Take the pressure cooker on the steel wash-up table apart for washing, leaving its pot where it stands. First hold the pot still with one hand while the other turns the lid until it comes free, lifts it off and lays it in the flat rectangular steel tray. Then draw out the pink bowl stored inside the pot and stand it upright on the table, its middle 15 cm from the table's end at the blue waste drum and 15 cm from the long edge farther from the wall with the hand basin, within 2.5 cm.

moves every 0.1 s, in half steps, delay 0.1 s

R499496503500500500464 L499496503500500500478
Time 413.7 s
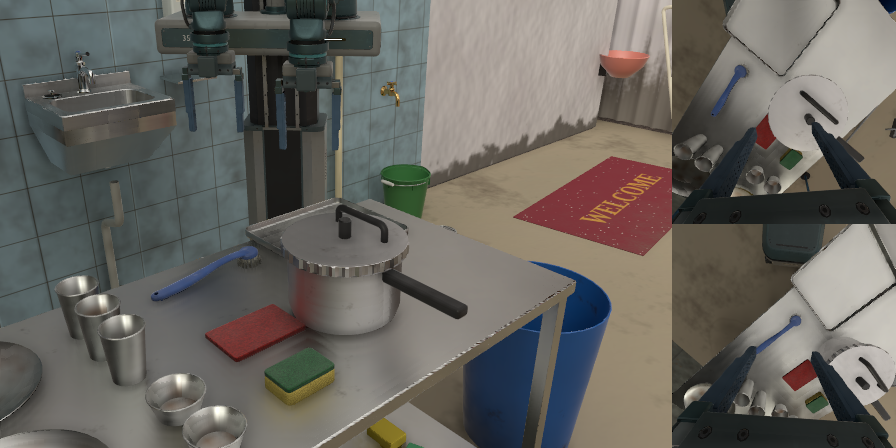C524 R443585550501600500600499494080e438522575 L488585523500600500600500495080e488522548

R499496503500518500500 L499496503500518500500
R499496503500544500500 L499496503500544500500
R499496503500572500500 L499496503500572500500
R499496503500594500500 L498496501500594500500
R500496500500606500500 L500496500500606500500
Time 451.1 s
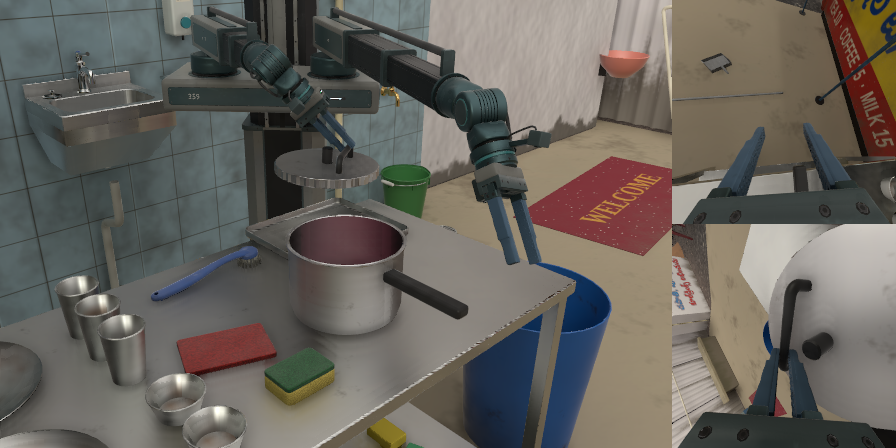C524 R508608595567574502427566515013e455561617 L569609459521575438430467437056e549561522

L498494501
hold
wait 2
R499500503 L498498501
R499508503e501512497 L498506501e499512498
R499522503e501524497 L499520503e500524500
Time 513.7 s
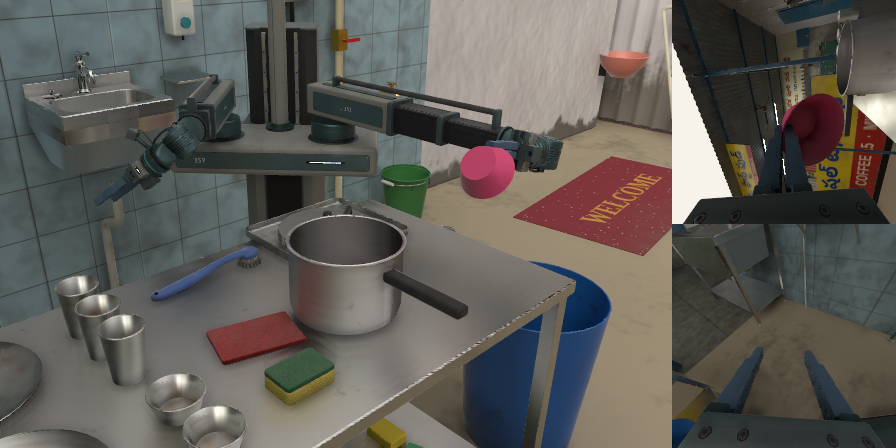C524 R362643608420560502521524595060e411603632 L572589544432474431482597482003e597603604

R498446501e501456502 L497446502e498456501
R499448503e501456502 L499448503e498456501
R499448503e501456502 L499446503e500456500
R499446503e501456502 L499444503e498456501
R498446501e501456502 L498444501e498456501
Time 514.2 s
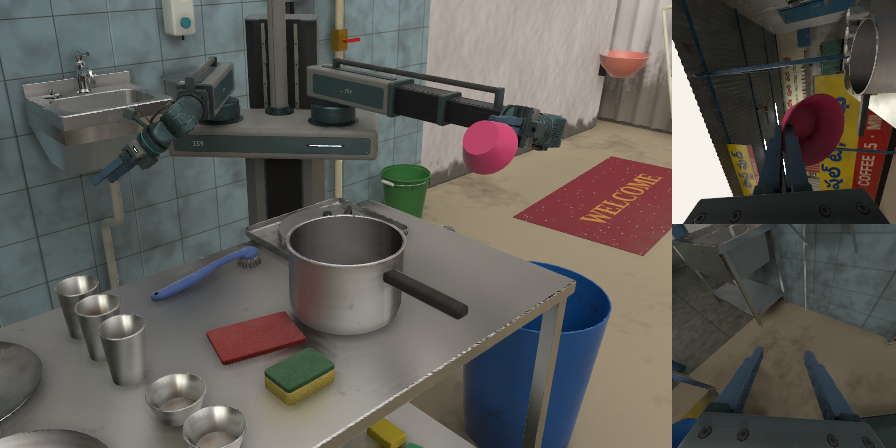C524 R362630608421561502521524595060e411591632 L572576544432474431482597482003e597591604

R498446501e500456500 L498446501e498456501
R498448501e500456500 L497448502e498456501
R497452502e498456501 L498452504e499456503
R498460504e496456501 L499460503e501456502
R499472503e497468502 L499470503e501468502
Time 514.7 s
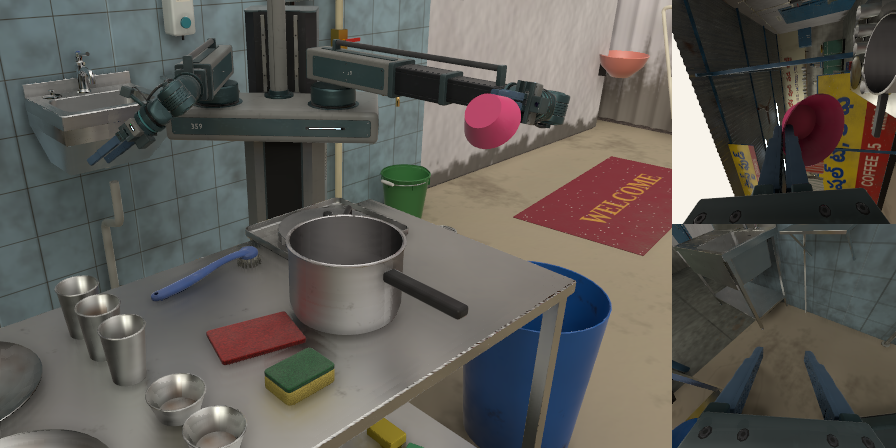C524 R361618608421561502521524595060e411578632 L572564544432475431482597482003e597578604

R501484502e500484500 L499482503e500484500
hold
R498498501
hold
hold
hold
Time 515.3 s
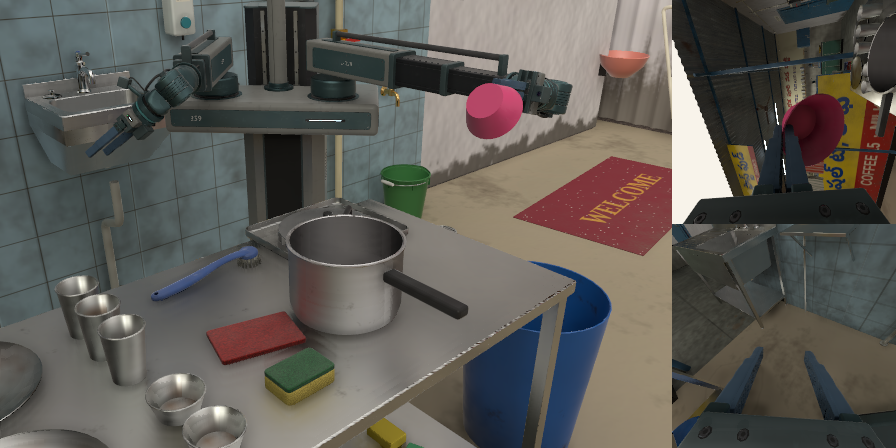C524 R361615608422562502522524595060e411576632 L572562544432476431483597483003e597576604

L496508501504500495500
L494524499509498492500
L494538499514498486500
L493550497517500482500
L492562496522500478500
L491570494525498476500
